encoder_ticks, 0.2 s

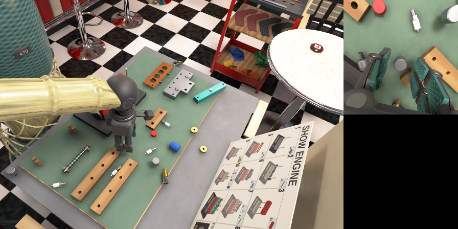R joints 120 25 56 107 112 65 39, 687 -17 63, -1 0 -100, 50 -87 0, 47. Torso joints 559. Base. Camera 970 -283 724, -27 54 -80, 82 56 10
3408,2334,2690,3270,3321,2788,2495,47,559,0,0,2048

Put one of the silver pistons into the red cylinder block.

3405,2334,2687,3270,3316,2783,2497,47,559,0,0,2048
